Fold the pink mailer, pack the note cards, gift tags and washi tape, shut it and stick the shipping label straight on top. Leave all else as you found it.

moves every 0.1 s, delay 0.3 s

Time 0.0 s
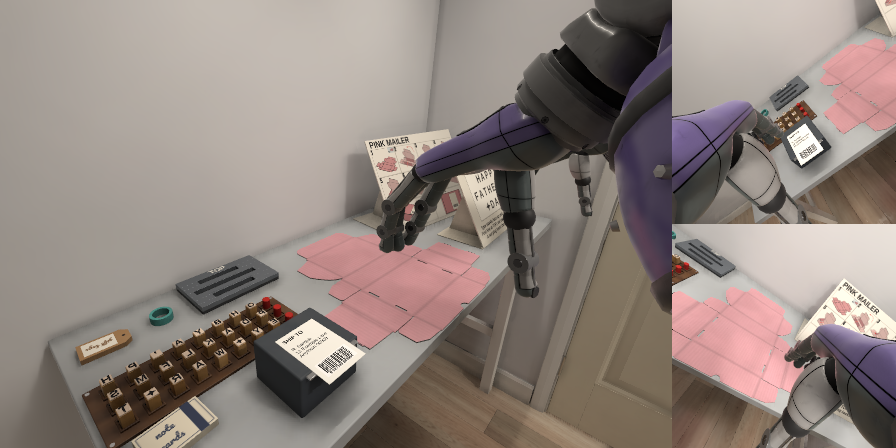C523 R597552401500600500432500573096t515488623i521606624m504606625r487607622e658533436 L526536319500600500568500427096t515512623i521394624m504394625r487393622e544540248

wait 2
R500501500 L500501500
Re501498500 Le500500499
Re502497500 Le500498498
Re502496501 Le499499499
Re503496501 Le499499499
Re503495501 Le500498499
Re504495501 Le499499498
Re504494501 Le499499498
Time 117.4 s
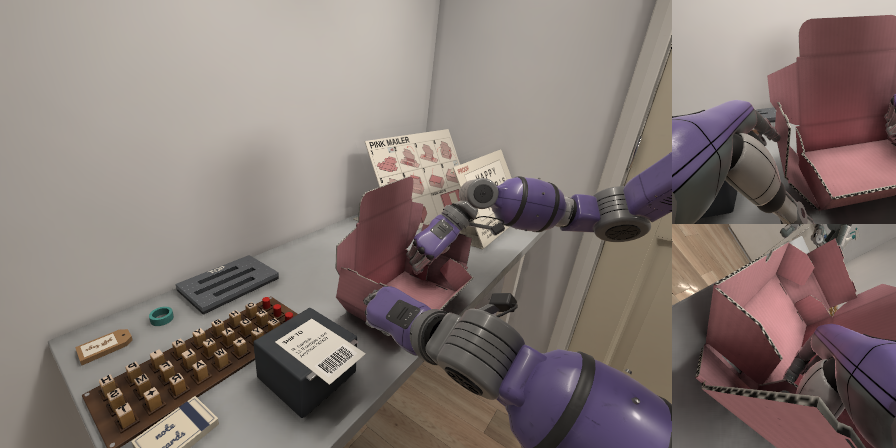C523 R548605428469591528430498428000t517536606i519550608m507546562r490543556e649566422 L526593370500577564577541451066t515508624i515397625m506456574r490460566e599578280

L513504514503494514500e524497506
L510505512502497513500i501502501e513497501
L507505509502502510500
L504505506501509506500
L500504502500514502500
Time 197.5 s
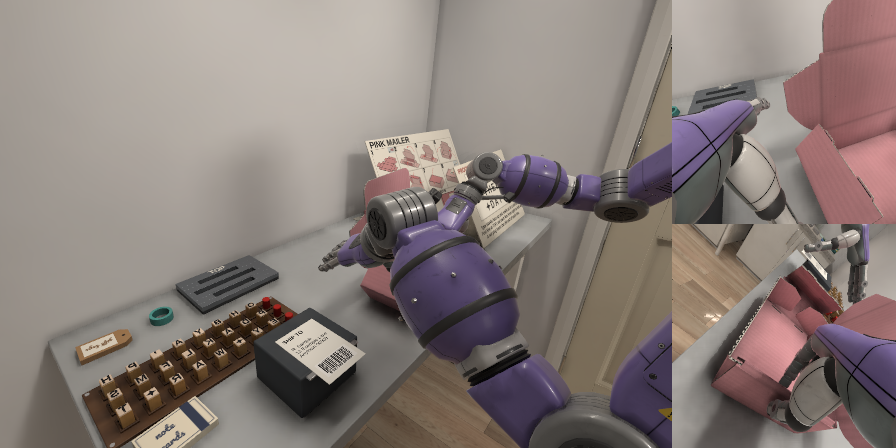C523 R565598438487598511429498429009t517530623i515564625m507545563r490543556e655559431 L517584386532590529575495434096t512530614i526356597m504347602r483355598e553571296

Lt501490506i492520518m499569522r502547523
Rt502537482i507464481m500500499 Lt502485508i490528521m501600490r505590506
Lt503486507i493527517m502582459r507594463
Lt502491504m504542451r506557448
Li499511505
hold
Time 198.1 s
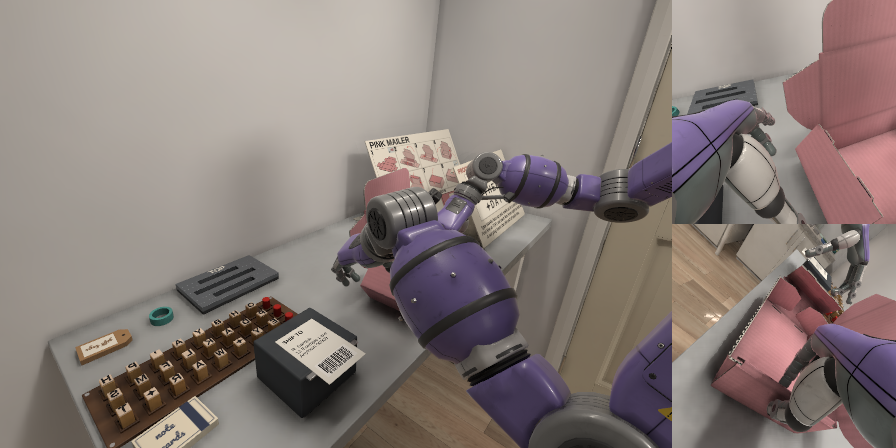C523 R565598438487598511429498429009t517530623i515564625m507545562r490543556e655559431 L517584386532590529575495434087t514517621i516384619m504447602r488444606e553571296

Lr500500494
Rt500520493i503480493 L502500501499500501500t500494502i500505502
Rt500501500i500499500 L505500502498499503500t500489502i500510502
R500500500500499499500t500499500i500501500 L507499503498498504500t500489501i500511501
Rt500499500i500501500 L508499503497498504500t500488500i500513500
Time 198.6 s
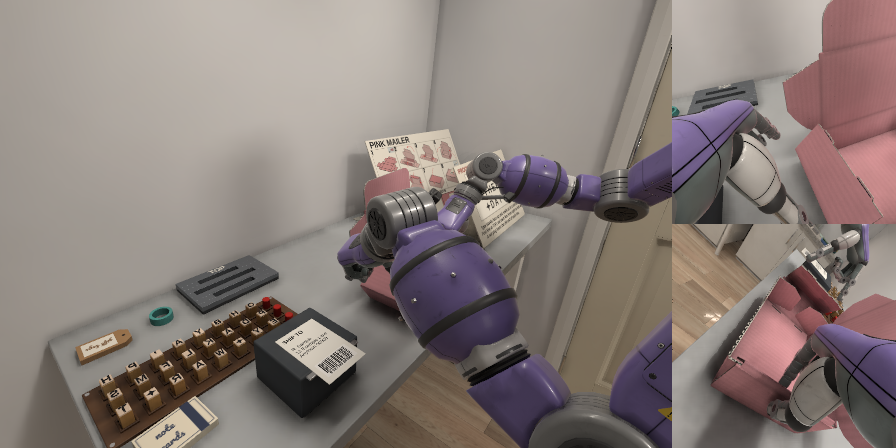C523 R565598438487598511429498430010t517530623i515564625m507545562r490543556e655559431 L518584386532590529575495434071t515512623i516395624m506457575r490460567e553571296

R500501499501498500500 L508500503497498504500t499491499i499510499
L508499504497498504500t499491500i499505500
R501500499500499500500 L508499503497498504500t500494500i500504500
R501500499500499499500t500502499i501498499 L507498503498498504500t501490500i501510500m500500499r500500499
R500500499500499499500 L508500503497498504500t500499500i500502500m500499500r500499500
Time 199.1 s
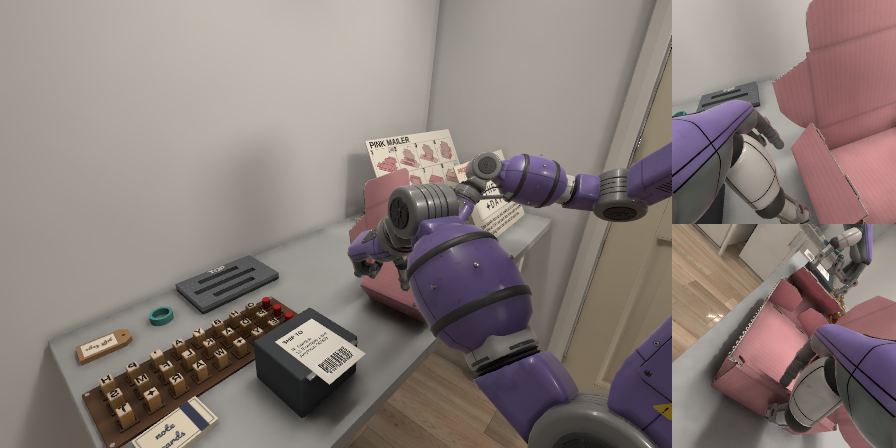C523 R565598437487598512431499428014t517527624i515567625m507545562r490543556e655559431 L522583388523594525578498438043t515493624i515413625m506457575r490460566e554572297

R500500500500498500500 L508500504497498504500t500491500i500510500m500500499r500500499
R500500500t499506499i501495499m499498511r500497509 L507501505497498503500t500503500i500496500m500500501r500500501
R500500500500499500500t499517496i502484496m500498509r500498507 L506503505496499503500i500497500
R500500499t501529490i504472490m500499505r500499504 L505504506496500504500
Rt502533486i505468486m500500497r500500497 L505505507496500503500
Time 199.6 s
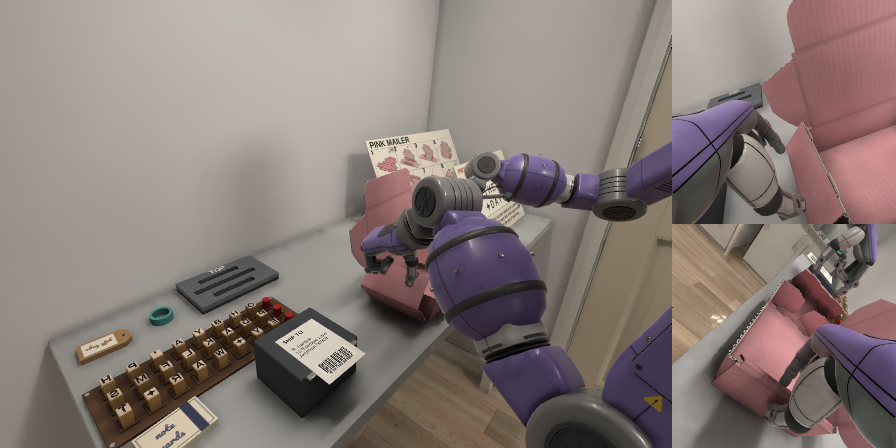C523 R565598437487598511432499426013t517527624i515566625m507544564r490542558e655559431 L526584389516596522580500440031t515486625i515422625m506457574r490460565e556573300

Rt502527490i505474489m500500497r500500497 L505505506496500503500
Rt501520493i504480493m500500497r500500497 L504505506497500502500m500500499
Rt500514496i502486496m500500497r500501497 L504505505498500502500
Rt499509498i501491498 L504504506498500502500
Rt499506499i500494499m500501497r500501498 L505503506498500502500
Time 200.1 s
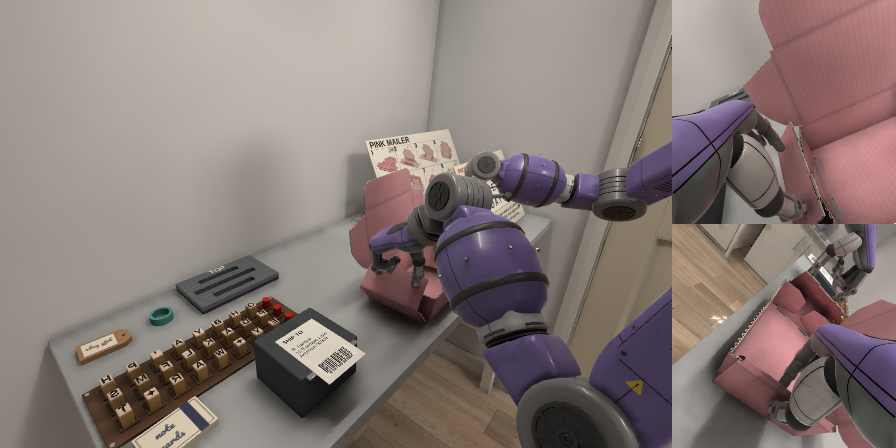C523 R565598437487598511433499426008t517530624i516564625m507543567r490541559e654559431 L528586392510598514580501441039t515491624i515416625m506457574r490460566e556574305

Rt499504499i500496499r500501499 L505504506498500501500
Rt500503499i501497499m500501500r500501500 L504505505497500501500
Rt500502499i501498499m500500502r500500502 L504505505497501502500
Rt500501500m500500504r500499503 L504505505
Ri500499500m500500504r500499503 L503506505500500501500
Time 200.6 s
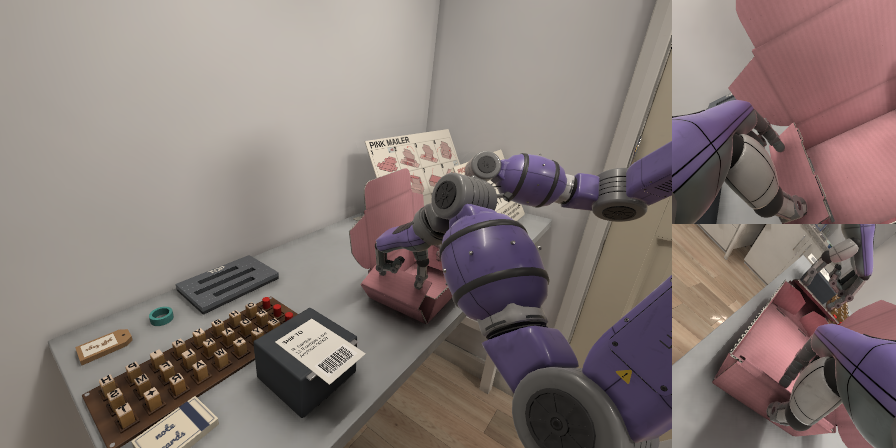C523 R565598437487598511433499426011t516529624i515565625m507544564r490542557e654559431 L530588395507599511580501441039t515491624i515416625m506457574r490460566e557574308

Rt500504499i500496499r500499503 L503506504
Rt500507499i500493499m500500501r500500501 L502505502
Rt500506499i501494499m500500498r500501499 L502507502
Rt500504499i501495499r500501498 L501508502t499500500
Rt500502499i501497499m500500499 L502510501
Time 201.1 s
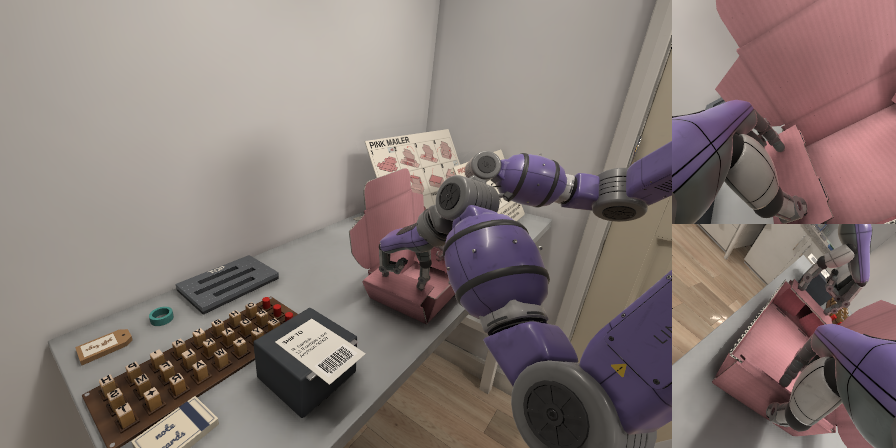C523 R565598437487598511433499426011t517529624i515566625m507544568r490541561e654559431 L532590397505599509580501440040t516491624i515416625m506457574r490460566e558575310

Ri500498500m500500501r500499500 L502511501
Rt500501500i500499500m500500502r500499502 L502511501
Rm500500503 Lt500499501
Rr500500502
Rt500501500m500500502r500500502 Lt501498501
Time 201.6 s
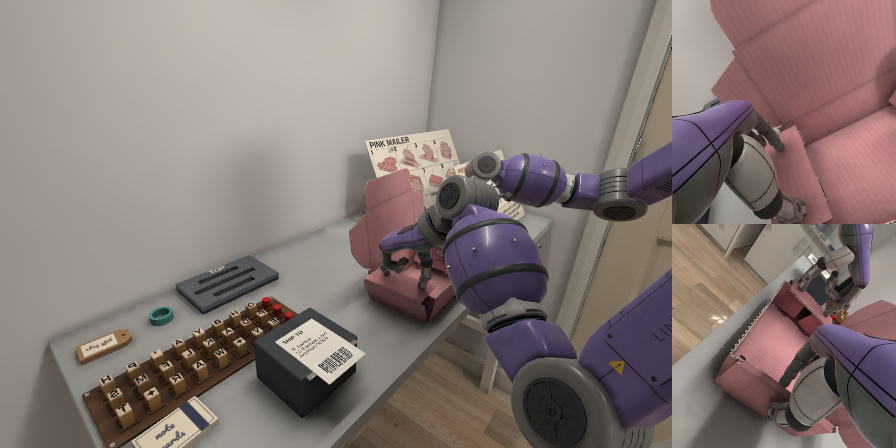C523 R565598437487598511433499426012t516528624i515566625m507544567r490541560e654559431 L533590398506599509580501440040t514492624i515416625m506457574r490460566e559575311

Ri500499500m500500502
Rt499500500r500499502 L501512500
Rm499500502 L502512501502500500500
Ri500499500 L503512502503500499500t502498501
Rm500500502r500500501 L503512502
L503513502502500500500t503497501
Rm500500501 L503513502503500499500t503497500
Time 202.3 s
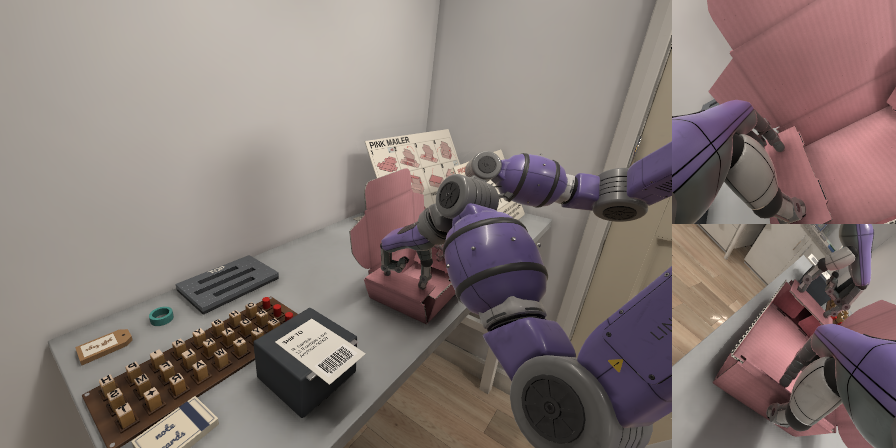C523 R565598437487598511433499426012t516528624i515566625m506543571r490540563e654559431 L533590399508599510580500440040t513491624i515416625m506457574r490460566e559575312

L502513501503499499500t502496500i500504500r500500499
L502513501503499499500t501490499i500511499m500500497r500500497
L502512502502499499500t501484499i500516499
L503512502502500499500t501486499i500512499m500500497r500500497
Rr500500501 L503512501501500499500t500491500i500506500m500500497r500500497
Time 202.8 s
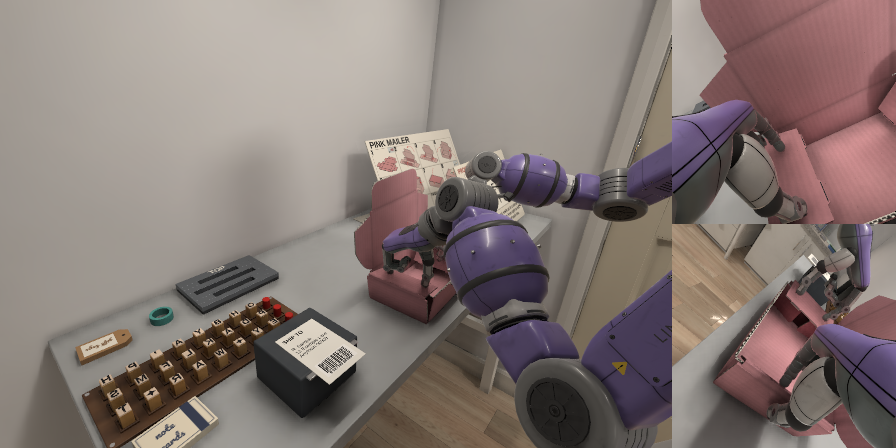C523 R565598437487598511433499426013t516527624i515566625m506543572r490540564e654559431 L535591401511598515580500440040t515492624i516417625m506457573r490460565e560575311

Lt499498500i500499500m500500497r500500497
Rm500500501 Lt498501500i499497500m500500497r500500497
Lt498502500i499496500m500500497r500499498
Lt498503501i499495501m500500499
Rt501510498i501491498m500500499r500500499 Lt498504501i499494501m500500501r500499501
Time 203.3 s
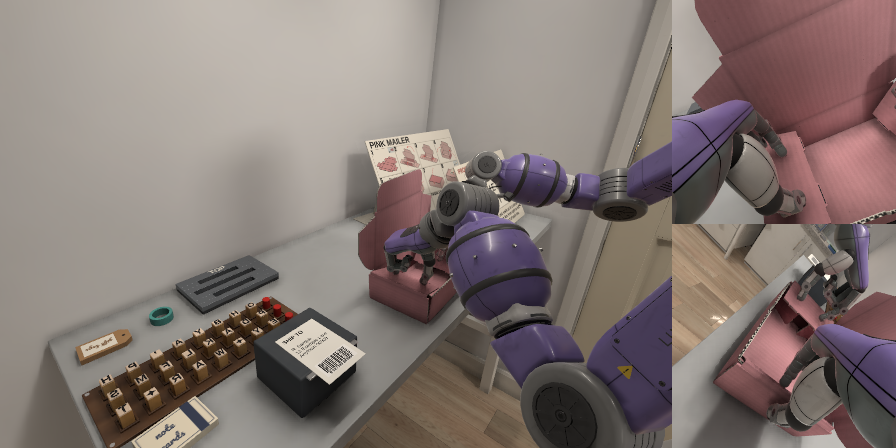C523 R565598437487598511433499426013t516527624i515566625m506543572r490540565e654559431 L536591402512598517580501440029t517484624i516424625m507457568r490460560e561576311

R499502501t503523492i504478492m500500497r500500497 Lm500500503r500500503
R500503501t505536484i507466484 Lt498505500m500500503
R500503501t505536482i507468483m500500497r500500497 Li499493500m500500503r500501503
R500503500t505536482m500500497r500500497
R500503499m500500497 Lm500500502
R500504499500501500500i506471484m500500497r500501497 Li499493501r500500501
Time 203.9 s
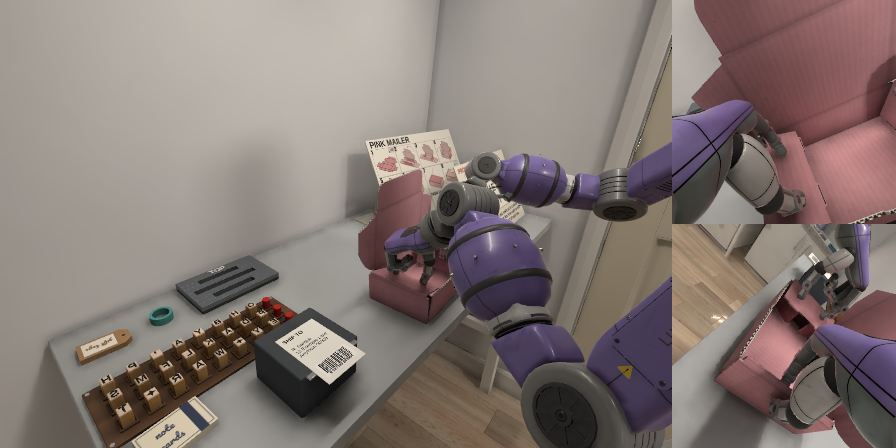C523 R565598437487598511433499426001t516534623i516557623m506543570r490540562e655559431 L536591402512598517580501440029t517484624i516424625m506457570r490459562e561576311

R500505500m500500497r500501497 L499510498
R501505500 Lm500500501
R500506500m500501497r500501498
R500507500 Lt498506501
R500508500 Lr500500501
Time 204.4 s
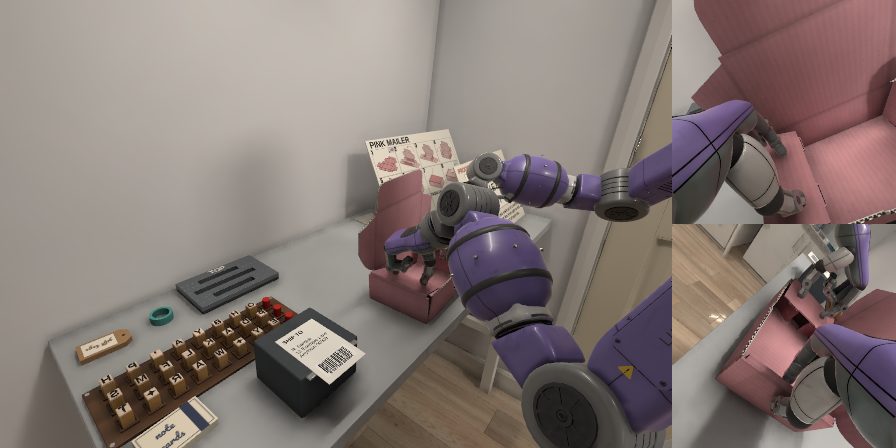C523 R566599438486598512432499427000t516536622i516557623m507543565r490541558e655559431 L536591402511598518580502440029t517484624i516424625m506457572r490460564e562576311

R500509500
R500510500
Rt507533483m500501499r500501499
Rt504532483i506470483
hold
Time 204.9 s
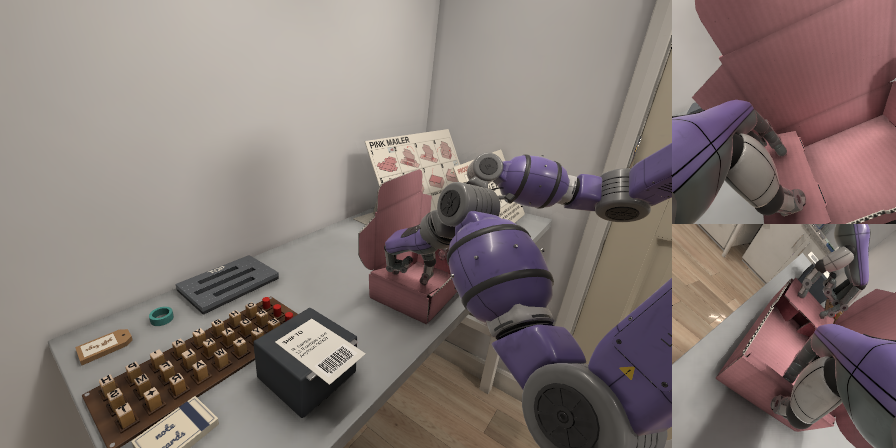C523 R566599438486598512432499427000t516536622i516557623m507544563r490542556e656559431 L536591402512598518580501440029t517484624i516423625m506457573r490460565e561576311

hold
hold
hold
R500512499500500498500t504526489i505475488
R500515499502500497500t502519493i503481492
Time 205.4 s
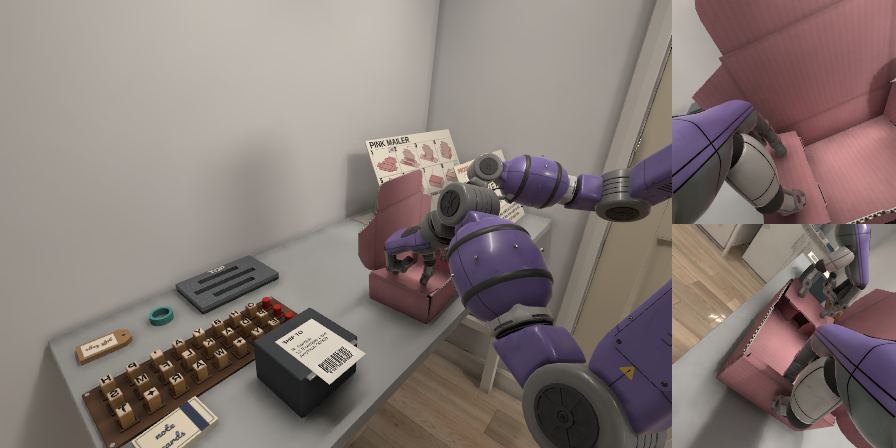C523 R566599438486598512432499427000t515537622i516558623m507545562r490543556e656559431 L536591402512598518580501440029t517484624i516423625m506457573r490460565e561576311

R500518500502500496500t502515495i503485495
R500520500502500496500t502512496i502488496
Rt502510497i501492497
R501512500t502509497i501494498
Rt502508498i501495499
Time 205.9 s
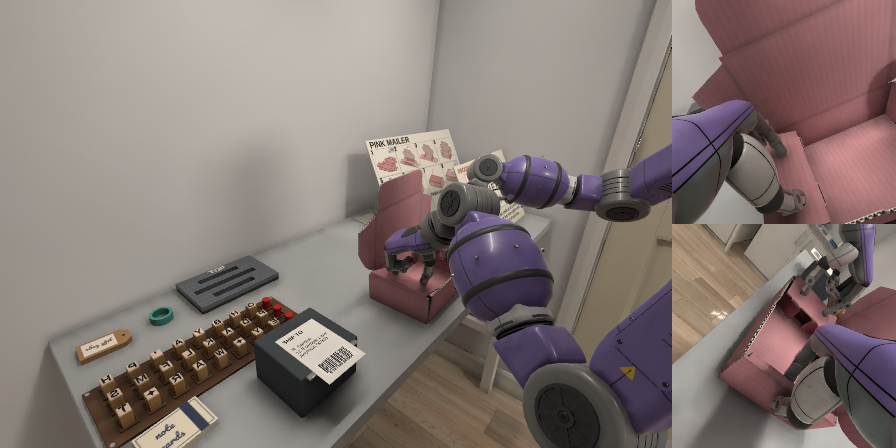C523 R566601438489598514432503427000t514536622i517556623m507546561r490543556e655559431 L536591402512598518580501440029t517484624i516423625m506457573r490460565e561576311

Rt502508498i501496499
Rt502507498
Rt502507498i500497499
Rt501505499i500498499
R502507501499500499500t500502500i500499500m500500501
R502504501498500500500t500499500i501500500
R502501501498500501500t500499500i500501500
R502498502498500501500t500499500
